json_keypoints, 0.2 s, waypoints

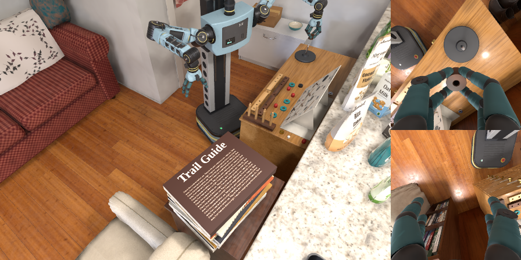R 322 -426 992, 0 0 -100, 0 100 0, 112, tips 19 -66 131, 19 66 131, -19 66 131, -19 -66 131. L 235 601 902, 1 -1 -100, 43 90 -1, 8, tips 20 12 129, 19 -12 130, -19 -11 130, -19 12 130. Base. Camera 1314 -928 1972, -58 27 -77, 51 86 -8
{"right": {"points": [321.8, -426.3, 1111.8, 321.6, -492.0, 991.7, 321.7, -360.3, 991.9], "thumb": [18.6, -65.8, 131.2], "index": [18.6, 65.7, 131.2], "middle": [-18.6, 65.7, 131.2], "ring": [-18.6, -65.7, 131.2]}, "left": {"points": [233.5, 602.5, 1021.5, 240.4, 613.6, 901.5, 228.6, 588.5, 901.7], "thumb": [20.2, 11.9, 129.0], "index": [18.6, -12.1, 129.7], "middle": [-18.6, -11.4, 129.7], "ring": [-18.6, 12.2, 130.4]}, "base": [0.0, 0.0, 0.000]}

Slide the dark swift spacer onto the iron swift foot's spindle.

{"right": {"points": [321.9, -426.0, 1111.8, 321.8, -491.7, 991.8, 321.8, -360.0, 991.9]}, "left": {"points": [221.0, 624.1, 981.0, 226.3, 633.5, 861.1, 216.4, 616.1, 860.9], "thumb": [18.7, 1.3, 124.5], "index": [18.6, 8.0, 119.1], "middle": [-18.6, 8.2, 120.4], "ring": [-18.6, -9.5, 119.5]}}
